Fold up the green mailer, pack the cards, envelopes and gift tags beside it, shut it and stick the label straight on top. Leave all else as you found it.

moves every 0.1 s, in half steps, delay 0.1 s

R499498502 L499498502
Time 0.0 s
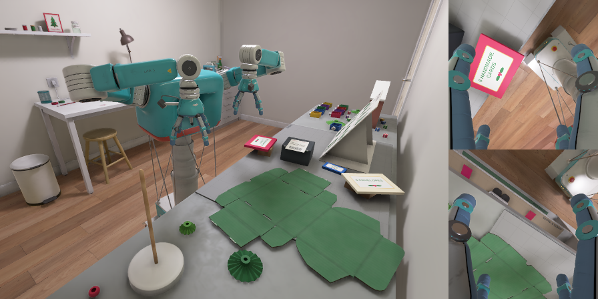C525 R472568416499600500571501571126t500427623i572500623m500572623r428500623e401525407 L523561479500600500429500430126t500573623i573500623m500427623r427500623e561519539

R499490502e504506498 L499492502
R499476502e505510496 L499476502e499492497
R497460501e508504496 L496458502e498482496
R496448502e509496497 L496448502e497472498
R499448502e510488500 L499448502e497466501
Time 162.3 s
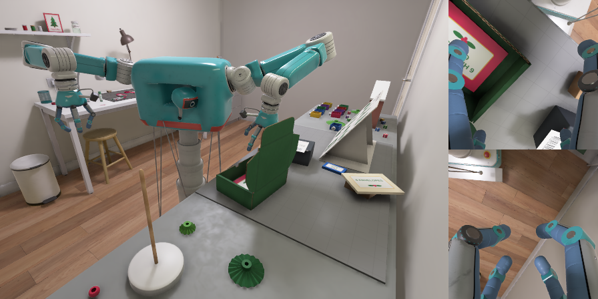C525 R374565428500600500420500440043t500472623i528500623m500529623r472500623e321511477 L540582441490598516430482569126t500577620i578500620m500422620r422500620e586492484

L603510552497500506500t500496502i488500505m500509504r512500505
L608506538492500500500t500499500i499500500m500501501r501500500
L609504514489502495500
L609504489487502490500t500504497i507500496m500494497r493500496
L604506465488502486500t500512493i514500492m500487492r486500492
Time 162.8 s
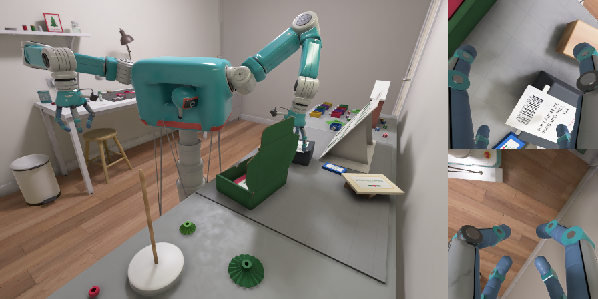C525 R374565428500600500420500440043t500472623i528500623m500529623r472500623e321511477 L568584450488599509430485570126t500575621i574500622m500425622r426500622e580483499

L597506446490500485500t500520486i521500486m500479486r479500486
L585508438493500490500t500520485i522500485m500479485r478500485
L575510437496500493500r485500489
L571510438t500506495
L571510438499500496500
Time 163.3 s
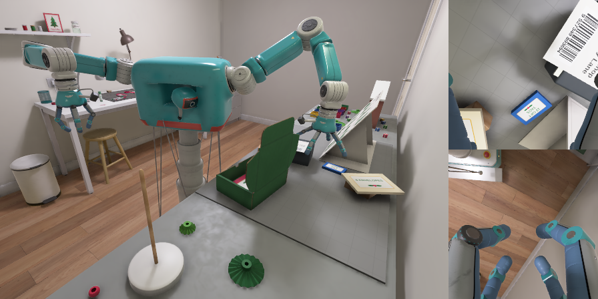C525 R374565428500600500420500440043t500472623i528500623m500529623r472500623e321511478 L592587435497600502429496570126t500596607i598500606m500403607r402500607e586491489

L570512437
L570514437497500497500
L570514437497500497500
L570514437497500497500
L570514437499500496500
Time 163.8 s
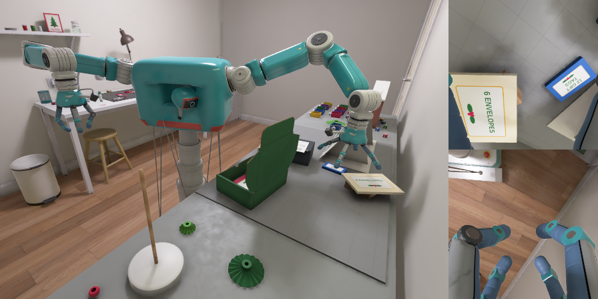C525 R374565428500600500420500440043t500472623i528500623m500529623r472500623e321511478 L611591417498600501429498570126t500598605i599500605m500402606r401500606e591505476

L566512441499500496500
L541508464
L514500488
hold
L501496501
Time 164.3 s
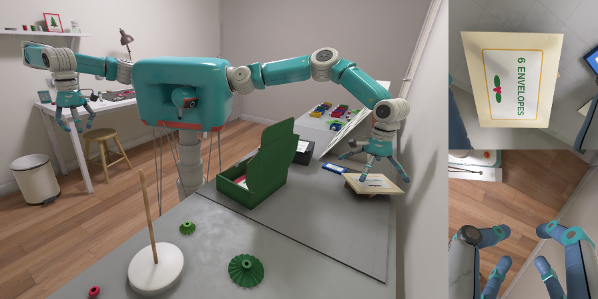C525 R374565428500600500420500440043t500472623i528500623m500529623r472500623e321511478 L621594407500600500429500571126t500598605i599500605m500402606r401500606e591514468

hold
hold
L501518490500502500500m500501500
L504538479500504500500t500499500i499500501m500501500r501500500
L504552482m500499500
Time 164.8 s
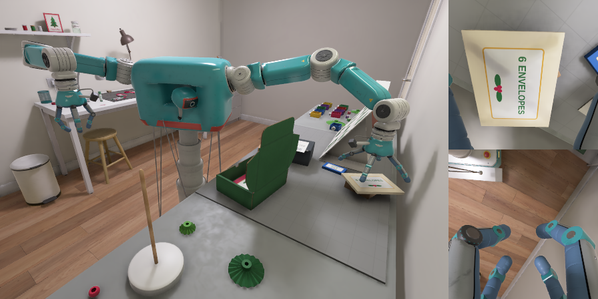C525 R373565428500600500420500440043t500472623i528500623m500529623r472500623e321511477 L621597406500600500430500571126t500598605i599500605m500404608r401500606e591518465

L503548491t500496503i497500503m500504503r504500503
L501524499t500495504i490500507m500505504r506500504
L500500500t500492507i489500508m500509506r506500504
L500490500t500492506i490500506m500501499
L499492501t500496503i497500501m500486486r499500500
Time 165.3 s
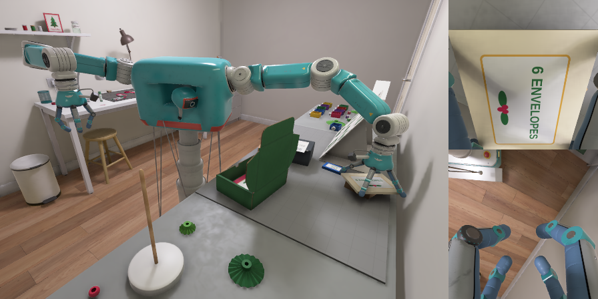C525 R374565428500600500420500440043t500472623i528500623m500529623r472500623e321511477 L622604403500600500430500572126t500591611i590500612m500410614r409500611e591522462

L501494501t500501499i498500501
Lt500498502i494500504m500489490r503500502
Lt500494504i488500507m500499499r510500506
Lt500489506i483500508m500505505r515500508
Lm500506506
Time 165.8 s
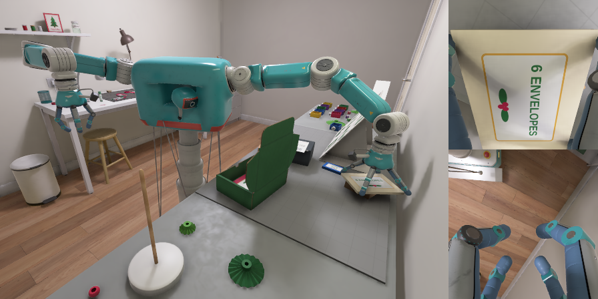C525 R374565428500600500420500440043t500472623i528500623m500529623r472500623e321511477 L622604403500600500430500572126t500589613i586500615m500400605r411500613e591522462

Li485500507m500505505r509500505
hold
Lt500493504m500502502r506500503
Lr505500503
hold
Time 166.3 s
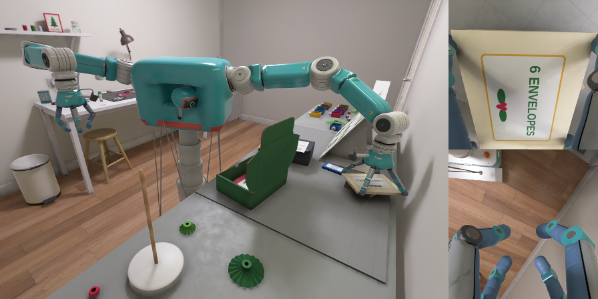C525 R374565428500600500420500440043t500472623i528500623m500529623r472500623e321511477 L622604403500600500430500572126t500586614i586500615m500406610r415500615e591522462

hold
L500486500t501493504i484500507
L500474500
L501468501t501493504i484500508r503500502
L500470503t501493504r507500503
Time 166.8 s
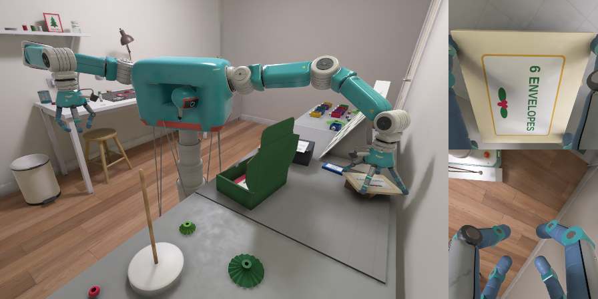C525 R374565428500600500420500440043t500472623i528500623m500529623r472500623e321511477 L622600403500600500430500572126t500587614i584500615m500406611r419500617e591520463

L499480501t501492504
L499490501t501492504i486501506
hold
Lt501491505i487501506
Lt501493504i491501504
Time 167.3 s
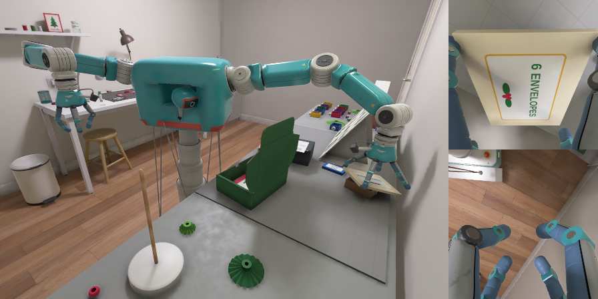C525 R374565428500600500420500440043t500472623i528500623m500529623r472500623e321511477 L622597403500600500430500572126t500588613i583500617m500406611r425500620e591519464

Lt500498501i497500501
Lt500501500i501500500m500499500r499500500
Lt500502498i502500498m500498498r497500499
Lt500503497i503500498r496500499
Lt500504496i503500497r495500499
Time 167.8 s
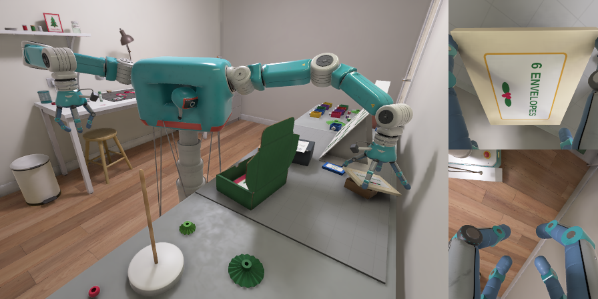C525 R374565428500600500420500440043t500472623i528500623m500529623r472500623e321511477 L622597403500600500430500572126t500590611i586500615m500406611r423500620e591519464

Lt500512491i516500488m500493494r484500490
Lt500513489i517500486m500491490r474500479
Lt500510492i513500489m500490490r478500482
Li507500493m500492491r487500488
Lm500494493r495500494
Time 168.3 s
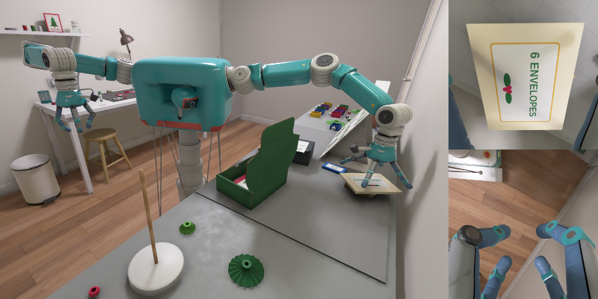C525 R374565428500600500420500440043t500472623i528500623m500529623r472500623e321511477 L622597403500600500430500572126t500602603i602500603m500400605r398500603e591519464

L501500501t500500499i501500499m500499499r499500499
L499512501t500498502i499500502m500499499
L496526504500498500500t500496504i495500505m500502502r503500503
L496536504t500499500i498500502m500501500r501500501
L497536503t500498501i498500502m500503503r503500503
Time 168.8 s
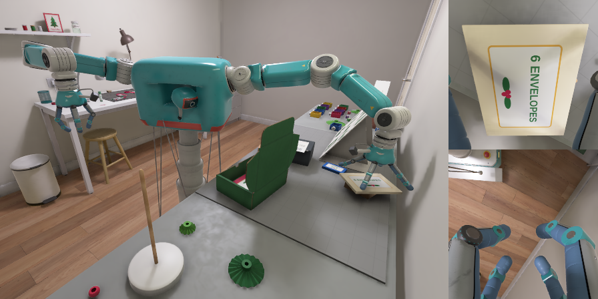C525 R374565428500600500420500440043t500472623i528500623m500529623r472500623e321511477 L621601404500600500430500571126t500600605i600500605m500399604r399500603e591521463

L500522503t500495503i495500504m500505504r505500504
L501500501m500506504r508500506
L501488501t500505494i495500504m500505504r505500504
L500488500t500510490i495500504m500506504r506500504
L500492500i495500503m500505504r505500504
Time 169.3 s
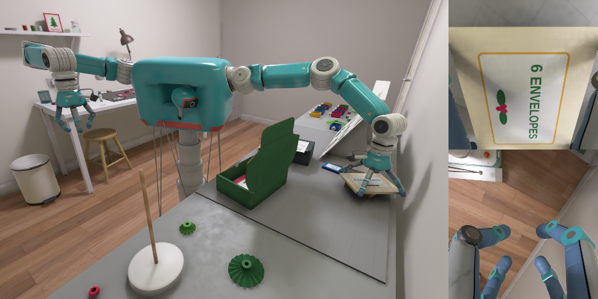C525 R374565428500600500420500440043t500472623i528500623m500529623r472500623e321511477 L621604404500600500430500571126t500597606i594500609m500407610r406500610e591522463

L500492500m500505503
Li496500502m500504503r504500503
Li496500502
Li495500504m500505503r502500501
Li495500504m500502501r497500497
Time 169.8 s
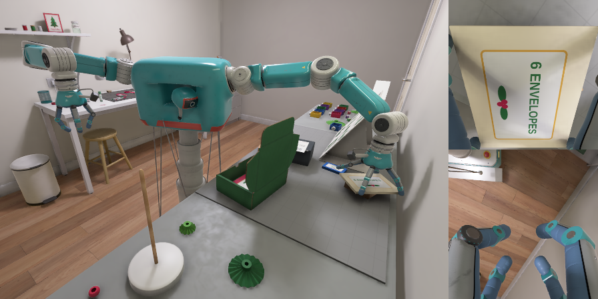C525 R374565428500600500420500440043t500472623i528500623m500529623r472500623e321511477 L621604404500600500430500571126t500604600i588500613m500412614r411500613e591521463

Li495500504
Lt500498502i496500502m500506503r501500501
L500498503t500496504i492500503m500511506r508500505
Lt500494507i487500505m500516508r513500508
Lm500515507r513500507
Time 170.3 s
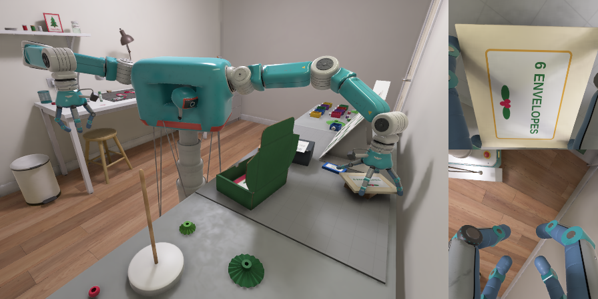C525 R374565428500600500420500440043t500472623i528500623m500529623r472500623e321511477 L621603404500600500430500571126t500602603i581500617m500416616r410500612e591521463

Li491500504m500514506r513500507
Lt500498502
hold
hold
hold
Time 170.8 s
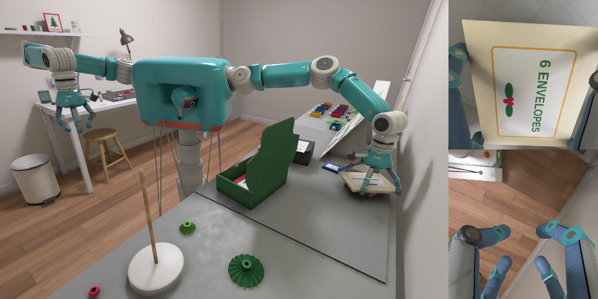C525 R374566428500600500420500440043t500472623i528500623m500529623r472500623e321511477 L621603404500600500430500571126t500598607i575500620m500419617r410500612e591521463

hold
hold
hold
hold
Li497500502m500510505r511500507
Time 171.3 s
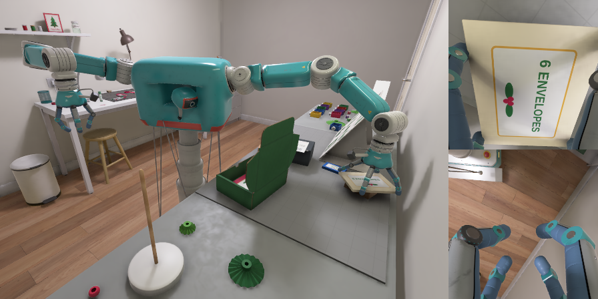C525 R374565428500600500420500440043t500472623i528500623m500529623r472500623e321511477 L621603404500600500430500571126t500598607i575500620m500419617r410500612e591521463

Lt500501499i508500497m500499500r503500503
Lt500503497i521500488m500485491r493500495
Lt500504496i525500483m500480486r489500491
Lm500481485r488500490
Li511500491m500490491r492500493
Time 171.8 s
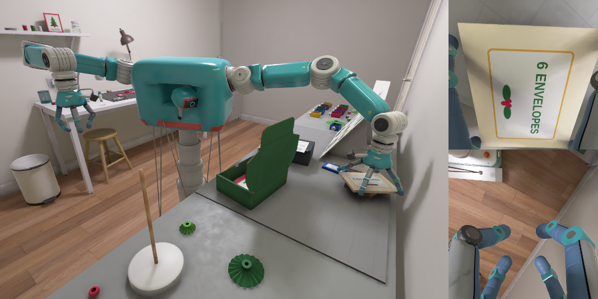C525 R374565428500600500420500440043t500472623i528500623m500529623r472500623e321511477 L621604404500600500430500571126t500600604i594500609m500404609r403500608e591521463

L500496503
L499498507500506500500r499500500
L499498510499510499500m500500501
L499498507
L500496503500502500500
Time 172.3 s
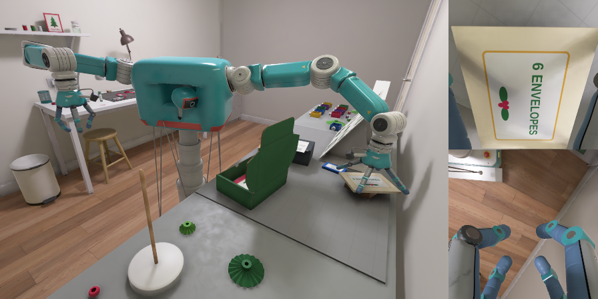C525 R374565428500600500420500440043t500472623i528500623m500529623r472500623e321511477 L621604405500600500433500574126t500601603i602500603m500399603r400500605e591520464

hold
L500498500
hold
hold
hold
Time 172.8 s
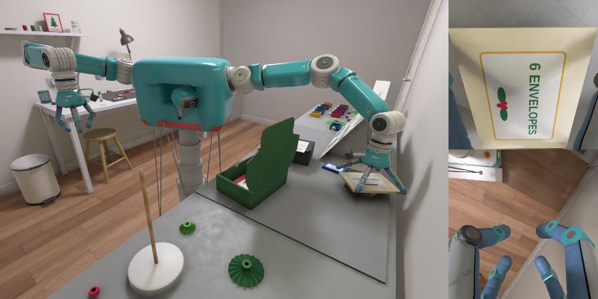C525 R374565428500600500420500440043t500472623i528500623m500529623r472500623e321511477 L621604405500600500433500574126t500601603i602500603m500402606r401500606e591520464

hold
Lt500496503i497500503m500505504r505500504
L500500500
Lt500496502i497500503m500504503
Lt500496502i496500503
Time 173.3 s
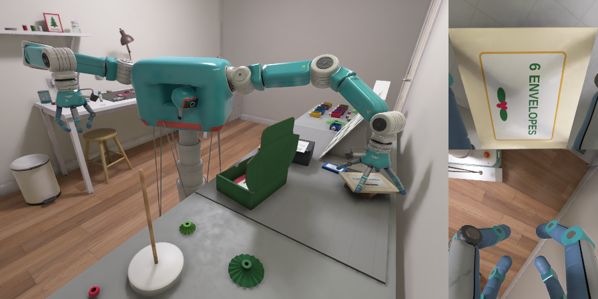C525 R374565428500600500420500440043t500472623i528500623m500529623r472500623e321511477 L621604405500600500433500574126t500598606i599500606m500405609r405500609e591520464

Lt500496502
Lt500497502i496500502
Lt500499501i499500501m500503503r504500503
Lt500499501i499500501m500500499r501500500
Lt500498502i497500502m500504502r503500502
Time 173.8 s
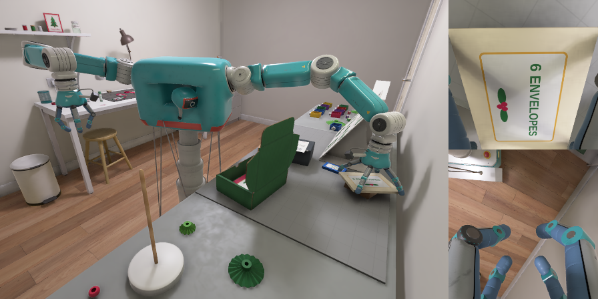C525 R374565428500600500420500440043t500472623i528500623m500529623r472500623e321511477 L621604405500600500433500574126t500594608i594500609m500407610r407500610e591520464

Li499500501m500500499r501500500
Lt500496504i495500503m500503502r502500502
Lt500497502i497500502m500504503r505500503
Lt500498501i499500500m500501501r501500501
Lt500499500i499500500r501500500
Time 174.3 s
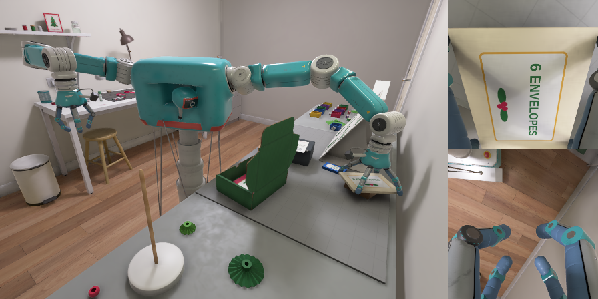C525 R374565428500600500420500440043t500472623i528500623m500529623r472500623e321511477 L621604405500600500433500574126t500590612i590500612m500411613r410500612e591520464

Lt500497503i496500503m500502502r498500499
Lt500498502i496500503m500506504r506500504
Lt500494503i491500505m500511506r511500506
Lt500492504i488500506m500515507r516500508
Li488500506r514500507
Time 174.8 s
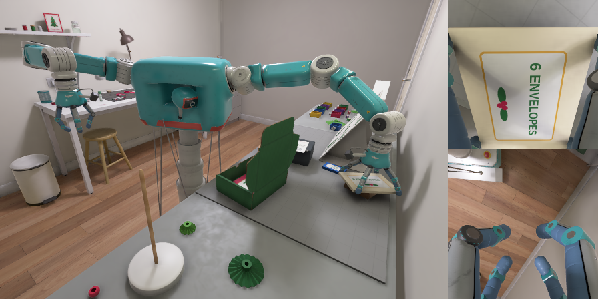C525 R374565428500600500420500440043t500472623i528500623m500529623r472500623e321511477 L621604405500600500433500574126t500588613i588500613m500414615r412500613e591520464

Lm500512506
hold
hold
hold
hold
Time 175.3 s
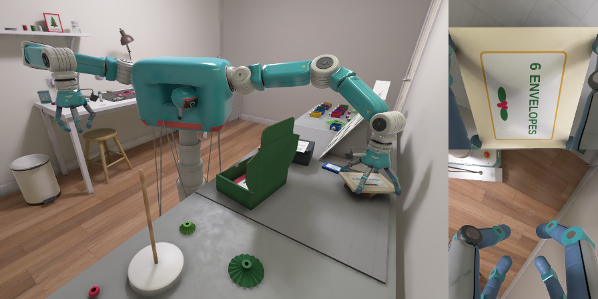C525 R374565428500600500420500440043t500472623i528500623m500529623r472500623e321511477 L621604405500600500433500574126t500587613i587500614m500415615r413500614e591520464

L500488503
L500476503
L501466501
L500468500
L500478500
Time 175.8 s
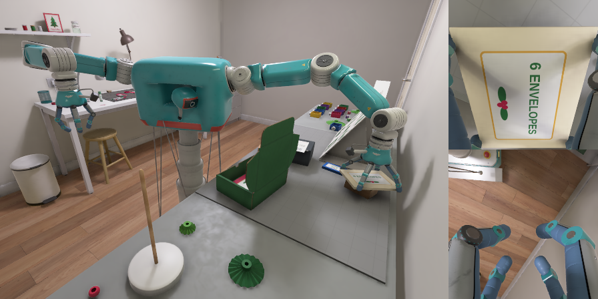C525 R374565428500600500420500440043t500472623i528500623m500529623r472500623e321511477 L621599405500600500433500574126t500587614i587500614m500415615r413500614e591518465

hold
hold
hold
L485490519
L468480536500500503500
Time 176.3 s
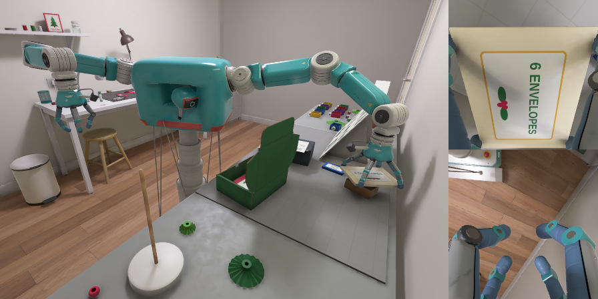C525 R374565428500600500420500440043t500472623i528500623m500529623r472500623e321511477 L621598405500600500433500574126t500587614i587500614m500415615r413500614e591515467

L454470556t500493504i491501505r512501506
L444468566501500501500
L440468570503500503500e488436561
L437470570i490501505m501511505r512501506e485444561
L436474569501500504500i490501506m501511506r511501506
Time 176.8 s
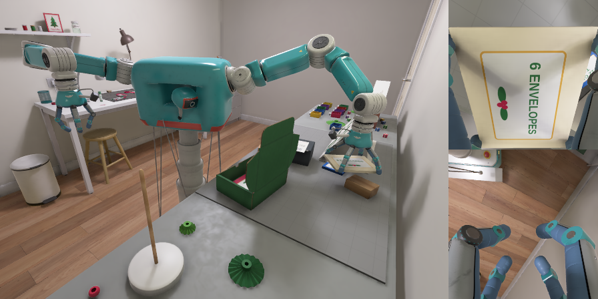C525 R374566428500600500420500440043t500472623i528500623m500529623r472500623e321511477 L607591421499600501433498574126t500586614i587500614m500415615r413500614e589499482

R501496501 L433476569i490501506m501511506r511501506
L432480567i491501505m501511505r511501506
L432484565503500503500i490501505m501511505r512501506
L440490556i491501505m501511505r512501506
L447490546501500504500i491501505m501511506r512501506
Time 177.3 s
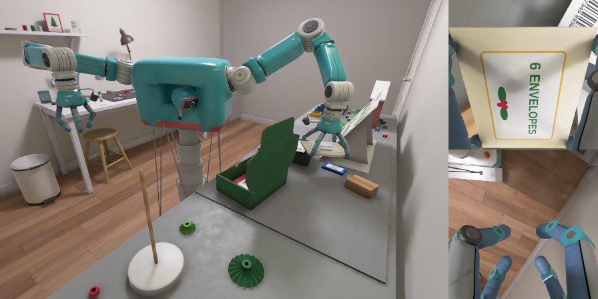C525 R374565428500600500420500440043t500472623i528500623m500529623r472500623e321511477 L589586439497600502433496574126t500586614i587500614m500415615r413500614e582487495

L437490548504500510500i491501505m501511506r512501506
L420490551510500513500i490502505m501511506r511501506
L407490544513498513500t501493504i490502505m501512506r511502506
L403492528514492511500t501493504i490502505m501511505r511502506
L405492506513488507500t501493504i491502505m501511505r512502506
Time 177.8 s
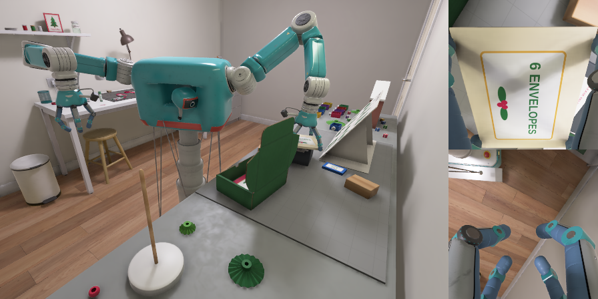C525 R374565428500600500420500440043t500472623i528500623m500529623r472500623e321511477 L568584451489599510433485573126t500586614i586500614m500415615r413500614e578482499

L411492488511484503500t501493504i491502505m501511505r512502506
L418492476508480500500i491502505m501511505r512502506
L423492467507478496500t501493504i490502505m501511506r512502506
L429490461504476493500t501493504i490502505m501511506r511502506
L436490460501476490500t501493503i490502505m501512506r511502506
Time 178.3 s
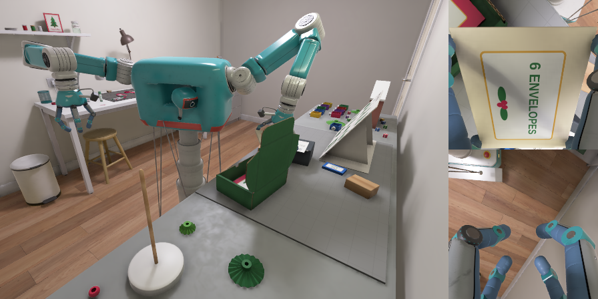C525 R374565428500600500420500440043t500472623i528500623m500529623r472500623e321511477 L546582446488598516421480559126t500586614i587500614m500414615r413500614e583488486

L441494460498476490500t501493503i491502505m501512506r511502506
L447498460496476490500t501493503i491502505m501512505r512502506
L453500460494476492500t501493504i491502505m501512506r512502506
L458502460494476492500t501493504i490502505m501511505r512502506
L467512454493472493500t501493504i490502505m502511505r512502506
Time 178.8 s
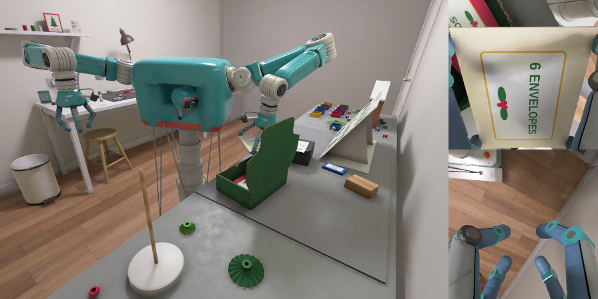C525 R374565428500600500420500440043t500472623i528500623m500529623r472500623e321511477 L531582435494599512409490541126t500586614i587500614m500415615r413500614e590509468

L474522447493466493500t501493504i490502506m502511506r511502506e499588438
L475526442491464492500t501493504i490502505m502511506r511502506e486574437
L475528442490464493500t501493504i490502505m502511506r511502506e481570442
Re500498500 L475530445491464494500t501493504i490502505m502512506r511502506e480564449
L478528451491466494500t501493504i491502505m502512506r511502506
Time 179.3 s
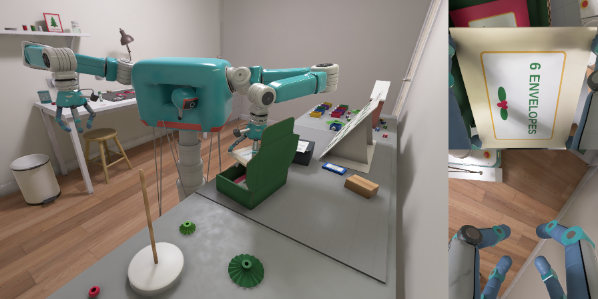C525 R374565428500600500420500440043t500472623i528500623m500529623r472500623e321511477 L524589420498600503401498511126t500586614i586500614m500415615r413500614e587530453

L485516469494480497500t501493504i491502505m502511505r511502506
Lt501493504i491502505m502511505r511502506
Lt501493504i490502506m502511506r511502506
Lt501493504i490502506m502511506r511502506
L501498501499500499500t501493504i490502506m502511506r511502506
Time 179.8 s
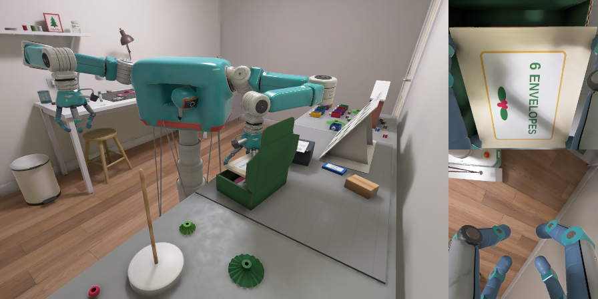C525 R374565428500600500420500440043t500472623i528500623m500529623r472500623e321511477 L522592414500600500400500499126t500586614i587500614m500415615r413500614e585534449

Lt501493504i490502505m502512506r511502506
L506502497500500500500t501493504i490502505m502512506r511502506
L514508488t501493504i490502505m502511506r511502506
L515518487t501493504i491502505m502511506r511502506
L510526493t501493504i491502505m502511506r511502506
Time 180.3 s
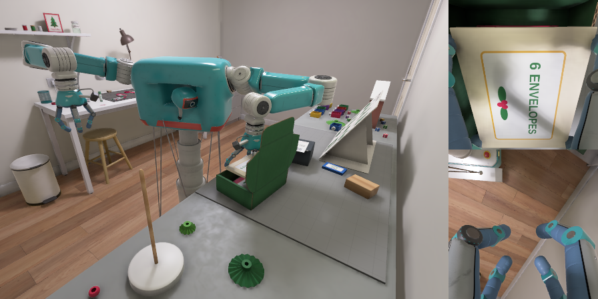C525 R374565428500600500420500440043t500472623i528500623m500529623r472500623e321511477 L524594412500600500400500499126t500586614i586500614m500415615r413500614e585535450

L501532499t501493504i491502505m502512505r511502506
L501534501t501493504i490502505m502512505r511502506
L501534501t501493504i490502505m502511505r511502506
L501534501t501493504i490502505m502511506r511502506
L499530501t501493504i491502505m502511506r512502506
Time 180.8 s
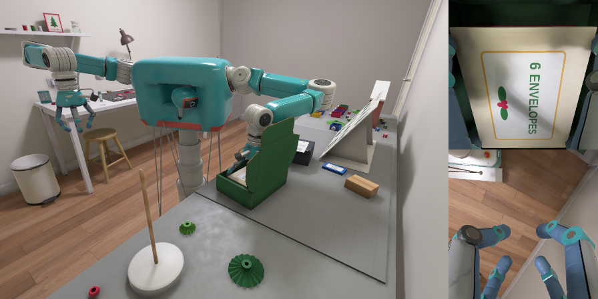C525 R374565428500600500420500440043t500472623i528500623m500529623r472500623e321511477 L524604412500600500400500499126t500586614i586500614m500415615r413500614e585540450

L499522501t501493504i491502505m502511506r511502506
L500512503t501493504i491502505m502512506r511502506
L500504503t501493503i490502505m502512505r511502506
Lt501493503i490502505m502512505r511502506
Lt501493503i490502505m502512505r512502506
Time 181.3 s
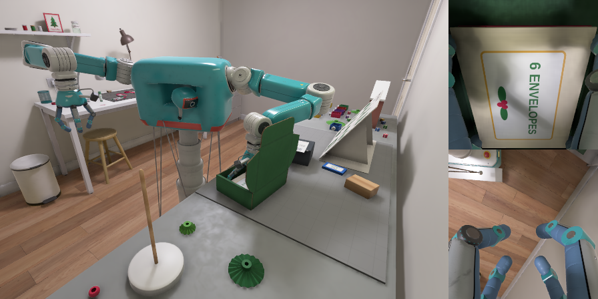C525 R374565428500600500420500440043t500472623i528500623m500529623r472500623e321511477 L524609412500600500400500499126t500586614i586500614m500415615r413500614e585542449

Lt501493504i491502505m502511506r512502506
Lt501497502i495501503m501506503r506501503
L500496500t500500501i500500501m500500501r499500500
Lt500502499i501500499m500499499r498500499
Lt500503498i503500498m500497498r497500498
Lt500502497r498500498
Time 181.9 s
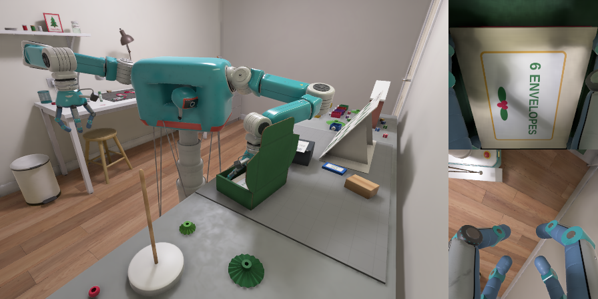C525 R374565428500600500420500440043t500472623i528500623m500529623r472500623e321511477 L524609412500600500400500499126t500588613i588500613m500413614r411500612e584542449

Li502500498
L501494501r499500499
L501492501t500501500i502500499m500498499r498500499
L500484503t500501500r498500499
L500474503t500501500m500498499
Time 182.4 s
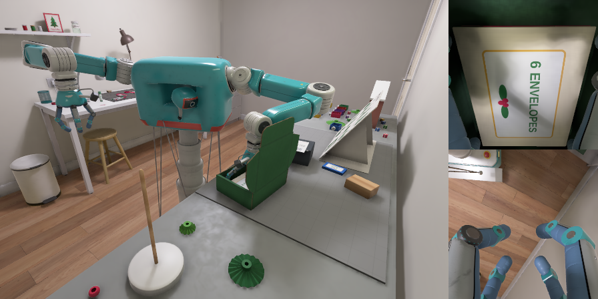C525 R374565428500600500420500440043t500472623i528500623m500529623r472500623e321511477 L524607412500600500400500499126t500590611i591500611m500410612r408500611e585541450

L500474500m500498499
L500484500m500499499
hold
hold
hold
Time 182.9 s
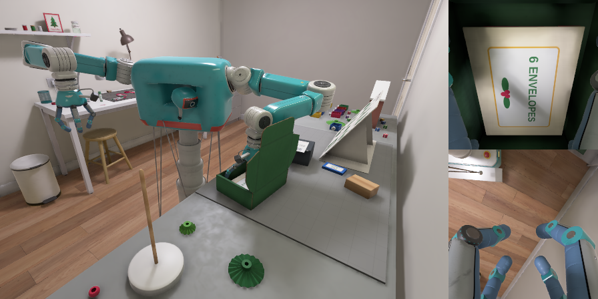C525 R374565428500600500420500440043t500472623i528500623m500529623r472500623e321511477 L524604412500600500400500499126t500591611i592500611m500409611r408500611e585539450

L500468503t500492506i493500505m500508506r508500506
L499438504t500489508i489500507m500512508r512500508
L497424517t500489508m500512508
L500428531t500489507i491500506m500513508r510500506
L512442548504504501500t500490505i488500506m500512505r512500506
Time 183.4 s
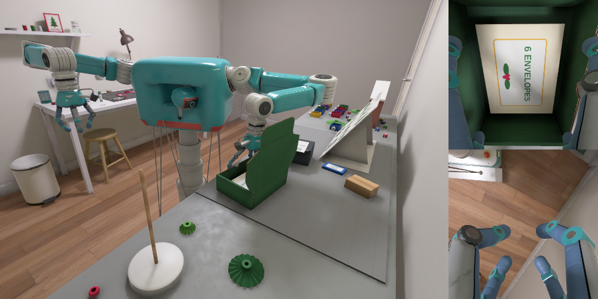C525 R374565428500600500420500440043t500472623i528500623m500529623r472500623e321511477 L524590415500600500400500499126t500579619i582500618m500421619r419500618e586531451

L523456562509506506500t500491504i488500505m500511504r512500505
L539470574513504507500t500493502i488500504m500510502r511500504
L553480580514502505500t500495501i491500502m500513501r510500502
L563486578514500505500t500496500i487500500m500512500r513500500
L569490570511500508500t500496500i489500500m500505500r511500500e467364597
